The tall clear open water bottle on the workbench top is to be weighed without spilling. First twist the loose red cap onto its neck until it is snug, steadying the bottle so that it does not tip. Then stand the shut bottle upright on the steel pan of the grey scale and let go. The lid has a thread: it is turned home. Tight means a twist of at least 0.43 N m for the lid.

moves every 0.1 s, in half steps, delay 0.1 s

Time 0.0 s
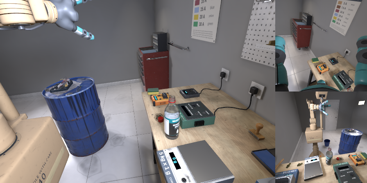C527 R448489397545507589584529455133t500420620i570540620m430540620e319462331

hold
R507510502496502500500t500502501i497499501m503499501
R519528504487506501500t500505502i493496503m507496503
R538554509474510499500t500503500i498499500m502499500
R554580513460514501500t500505502i494497503m506497503
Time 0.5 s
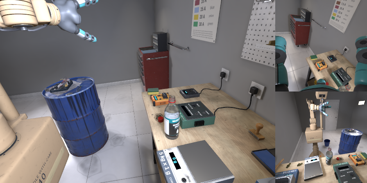C527 R451494397548513587583526450133t500422621i566538621m434538621e321462330

R564594516452516499500t500511503i486492504m514492504
R564598516450512498500t500500499i500500498m500500498
R564598516450508498500t500500498i502501497m498501497
R566600515450506498500t500497497i505503496m495503496
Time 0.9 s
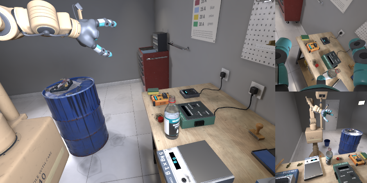C527 R465515401556540572578505437118t500428622i559534623m441534623e336457331

R566600515447502497500t500501498i502501497m498501497
R566598515449498496500t500503499i499499499m501499499
R566598515449496496500t500504499i497498499m503498499
R566598515450494498500t500505500i496498500m504498500
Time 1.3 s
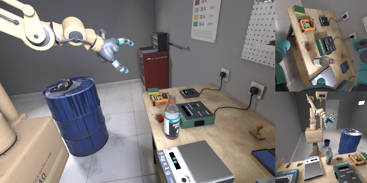C527 R480537405558562553577478440122t500429620i562536620m438536620e359454338

R561592515454492496500t500505500i496498500m504498500
R554584513460490496500t500506500i496498500m504498500
R542566510467490498500t500505500i496498500m504498500
R530544506478494498500i496498501m504498501
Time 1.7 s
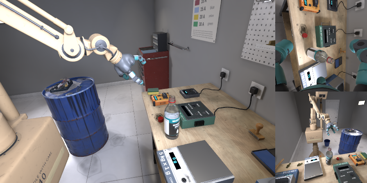C527 R493557408558574534580458456111t500435619i557533620m443533620e382459350

R514524503487498501500t500512500i485491500m515491500
Rt500501500i499500500m501500500
R500498500t500507500i491495500m509495500
Rt500495500i505503499m495503499
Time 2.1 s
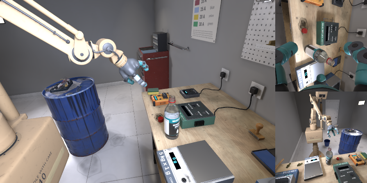C527 R496562408557577529580455461096t500441620i550529620m450529620e389462354

hold
hold
hold
R498502501
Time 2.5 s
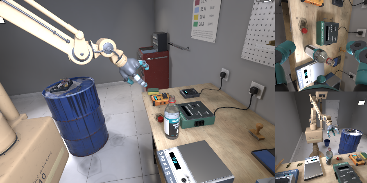C527 R496562408557577529580455461103t500438620i553531620m447531620e389462354

R500512500e500512500
R500526500e499526498
R500534500e497536499
R500530500e497534499
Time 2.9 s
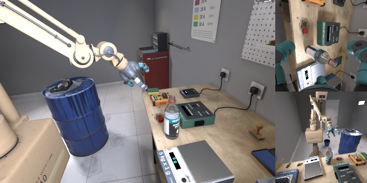C527 R496566408557577529580455461104t500437620i554531619m446531619e389464354

R499516498e497520499
hold
hold
hold
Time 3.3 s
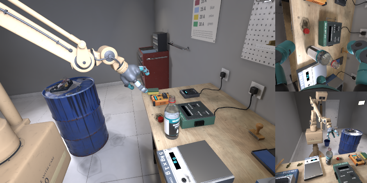C527 R496569408557577529580455461104t500437620i554531619m446531619e389469353

hold
R501504502498498501500i499500500m501500500
R508518505491492504500t500501500i498499500m502499500
R522538513482484509500t500506500i492495500m508495500
R542568520472472517500t500503500i497498500m503498500
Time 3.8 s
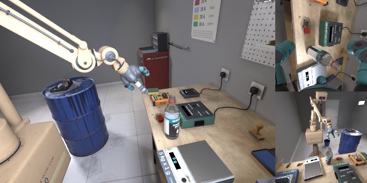C527 R496571409555578528582455465104t500437620i554531619m446531619e391470355

R556594528462462523500t500505500i496497500m505497500
R558604529461458528500t500505500i496498500m504498500
R554604529464458529500t500506500i495497500m505497500
R551606526468456529500t500505500m505497500
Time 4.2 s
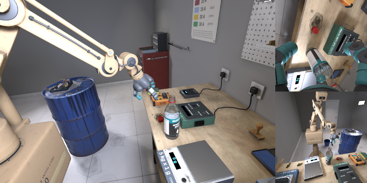C527 R507590414535592518593464499093t500443620i549528619m452528619e410484364

R548608524473458530500t500505500i496497500m504497500
R540602521478462528500t500505500i496497500m504497500
R532590518483468524500t500505500i496498500m504498500
R521566511489478517500t500505500i496498500m504498500
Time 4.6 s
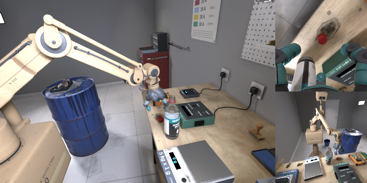C527 R518613420510599505593489534081t500449620i544525619m456525619e429511374

R511544506494486511500t500502500
R505520502t500509498i489494497m511494497
Rt500502500i499500500m501500500
Rt500504499i496498499m504498499
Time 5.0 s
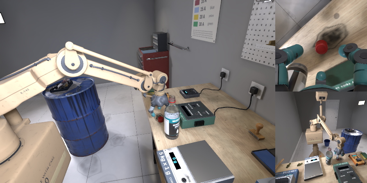C527 R521624421500600500589500546071t500453619i540523619m461523619e434527377

R498498501500500500500t500498500i503502501m497502501
R500502500t500501501i500500501m500500501
R500514500t500501500i498499500m501499500
R500528500t500508498i490494497m510494497
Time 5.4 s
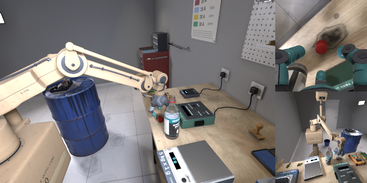C527 R521625421500600500589500546067t500456619i538522619m462522619e434527377

R500544500t500502500i498499500m502499500
R502554499t500504501i497498501m503498501
R502544499t500502502i499499502m501499502
R500528500t500505501i496498501m504498501
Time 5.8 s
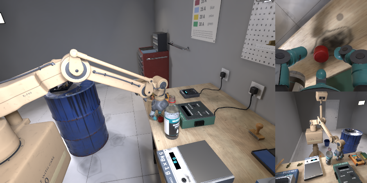C527 R521634421500600500589500546058t500460619i534519619m467519619e436534378

R498514501t500507500i493496500m507496500
Ri491495500m507496500
Rt500506500i495497500m505497500
Rt500506500i495497500m505497500
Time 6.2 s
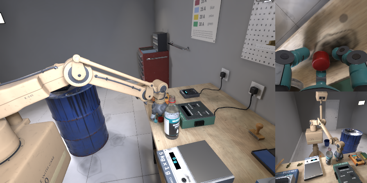C527 R521638422500600500589500546046t500466620i529517620m471517620e436537378

Rt500506500
Rt500507497i491495496m509495496
Rt500513493i483490489m517490489
Rt500502500i499499500m501499500
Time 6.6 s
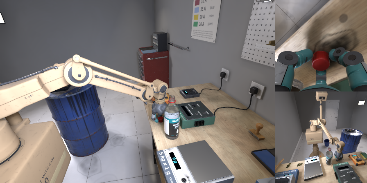C527 R521638422500600500589500546034t500472620i524514619m476514619e436537378

Rt500503499i497498498m503498498
Rt500511494i487492491m513492491
Rt500519487i477487480m523487480
Rt500520486i476486477m524486477
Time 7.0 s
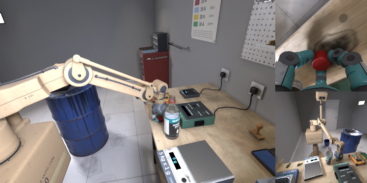C527 R521638422500600500589500546030t500474619i521512618m478512618e436537378

Rm523487478
Ri477487478
hold
hold
R500478500500486500500
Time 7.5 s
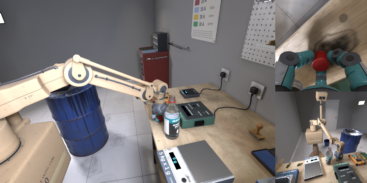C527 R521638422500600500589500546027t500475618i520512618m480512618e436537378

R500452500500468500500
R497420499500446500500
R497394499500428500500
R499382498500420500500
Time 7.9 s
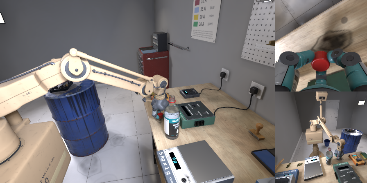C527 R521628422500600500575500566027t500475618i520512618m480512618e435530377

R500382500500420500500
R500384500500420500500
R499384498499418498500
R502388489499416498500
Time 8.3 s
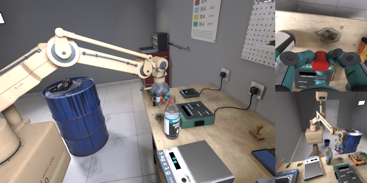C527 R521602422500600500524500597027t500475618i520512618m480512618e430515375

R507398478500416500500
R512412463500416500500
R517426449500416500500
R522440429500416500500
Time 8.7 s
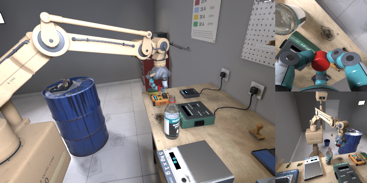C527 R523580417500600500461500592027t500475618i520512618m480512618e427505371

R528454416500418500500
R530472411500426500500
R529488414499438498500
R522496434499456498500
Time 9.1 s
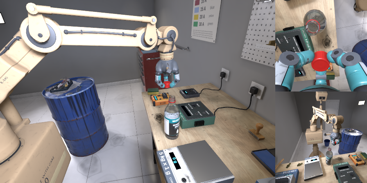C527 R529569400500600500415500553027t500475618i520512618m480512618e427501363

R513500456500472500500
R505500481498486501500
R502500493
hold
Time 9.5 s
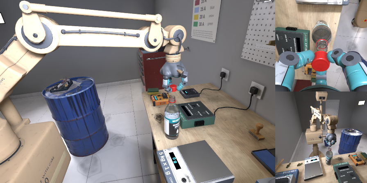C527 R532569389500600500405500531027t500475618i520512618m480512618e429501359

hold
R498504501500494500500
R496510501500488500500
R494516502500482500500
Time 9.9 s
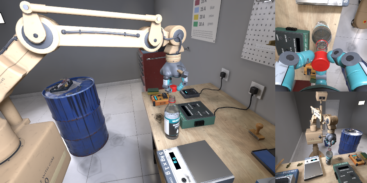C527 R532570389500600500404500529027t500475618i520512618m480512618e429501359

R496522500500478500500
R497524499500474500500
R500522500500474500500
R498520501500474500500
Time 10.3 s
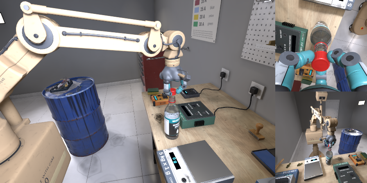C527 R531574389500600500401500513027t500475618i520512618m480512618e429501359

R498516501500476500500
R499512498500478500500
R499512498500482500500
R500508500500490500500i478486478m522486479
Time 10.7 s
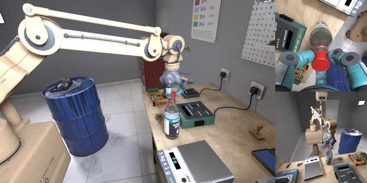C527 R531578390500600500400500495027t500475618i520512618m480512618e429502359

hold
hold
hold
Ri478486478m522486479
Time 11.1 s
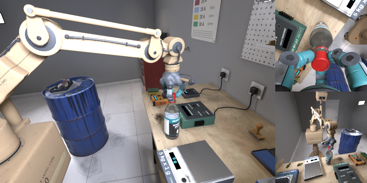C527 R531579390500600500400500490027t500475618i520512618m480512618e430503359

R500500500i478486478m522486479
R500514500i478486478m522486479
R500530500i478486478m522486479
R503536501502508499500i478486478m522486479
R505540502502524499500
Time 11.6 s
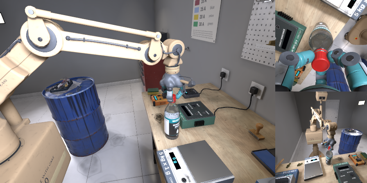C527 R531582389500600500400500490027t500476618i520512617m480512618e430504359

R508542505500558500500
R508540505499590503500
R508538505501606502500t500518488i478487481
R508538505501608502500
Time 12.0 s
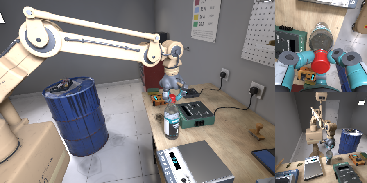C527 R531583389501600500405501531027t500476617i520512616m480512616e431504359

R508538505501608502500
R508538505501608502500
R508536505503608501500
R508536505503608501500
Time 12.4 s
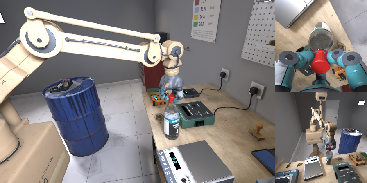C527 R531583389501600499457501590027t500475617i520512616m480512616e431505360

R508538503501608502500
R508538503501608502500
R508536503503608501500
R508536503503608501500
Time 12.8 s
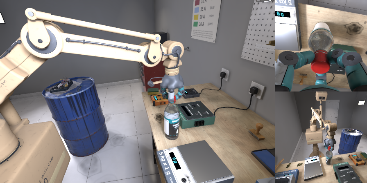C527 R531583389501600499536501593027t500475617i520512616m480512616e431505360

R508538503503608501500
R508538503502608499500
R508536503502610499500
R508536503502610499500
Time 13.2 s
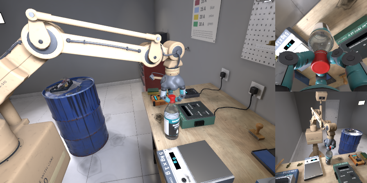C527 R531583389501600500593500538027t500476617i520512616m480512616e431505359

R506536504502608499500
R506536504502608499500
R506536504500608500500
R506536504500608500500
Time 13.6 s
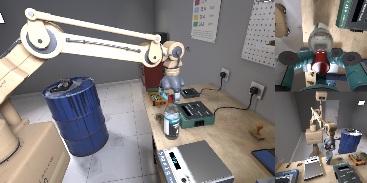C527 R531583389501600500591499458027t500476616i520512616m480512616e431505359

R506536504502608499500
R506536504502600499500
R507536506500562500500
R508536505498524501500
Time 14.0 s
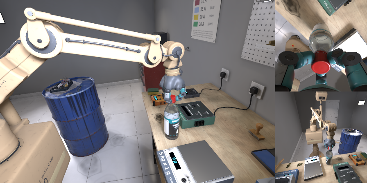C527 R531583389501600501534500406027t500476616i520512616m480512616e431505359

hold
hold
R508538503500540500500
R508540503500576500500
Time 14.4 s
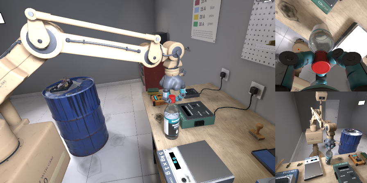C527 R531583389500600500525500403027t500476616i521512616m480512616e431505359

R508540503500590500500
R508542503501592502500
R508542503501590502500
R510540503500592500500
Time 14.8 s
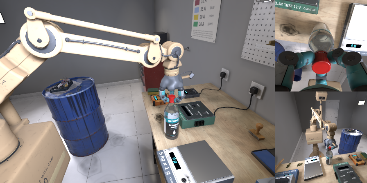C527 R531584389501600501466501406027t500476616i521512616m480511616e431505359

R510540503498592501500
R508540503501586502500
R508540503501554502500
R509540501501522502500
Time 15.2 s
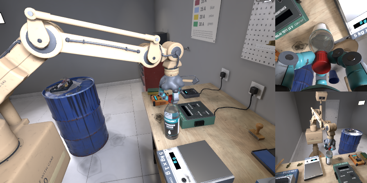C527 R531584389501600500417501445027t500476616i521512616m480511615e431505359

hold
hold
R507526502499500503500
R504514500499496503500t500513493i482489488m517490488
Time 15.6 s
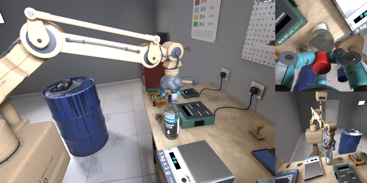C527 R531584389501600500413501451027t500476616i521512616m480511615e431505359

R503504501500496500500t500505498i493496496m507496496
R502494499502496499500t500500499i499499499m501499499
R500494500502498493500t500500499i499500499m501500499
R499494498505500485500t500500499i499500499
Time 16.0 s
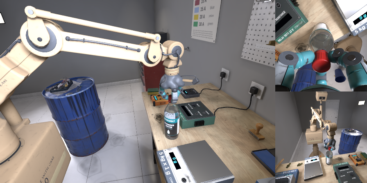C527 R531583390501600500415501448029t500475617i522513617m479512617e430504359

R497492499509502473500t500500499i499500499m501500499
R497492499514506463500m501499498
R496496500514506458500t500497499i502501498m498501498
R496500500514504458500t500498500i501501499m498501499
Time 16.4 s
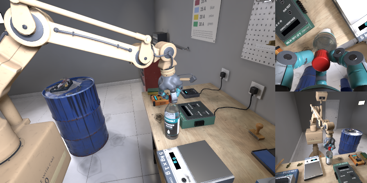C527 R532582390520598506416520450032t500473617i523514617m478513617e423494357

R496506501514504458500t500494501i505503500m494504501
R497510499515504460500i505503502m493504502
R497508499512502470500t500493502i507504502m490506502
R497506499507502480500t500494502i506503502m493504502
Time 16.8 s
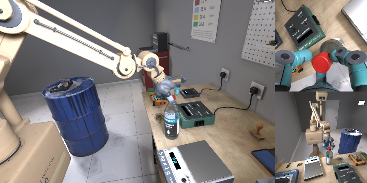C527 R531583390550586515426551456041t500468617i527515617m474515617e416486355

R500504500505502490500
R500502500501500497500t500497501i503502501
Ri502501501m499500501
R500500500
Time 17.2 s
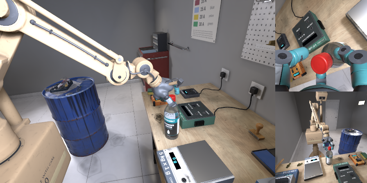C527 R531584390558580518431559459054t500463619i532518619m467519619e415485355

Rt500501500i500500501
Rt500504500i496498500m503498500
Rm504498500
Rt500504500i495497500
Rt500504500m504498500
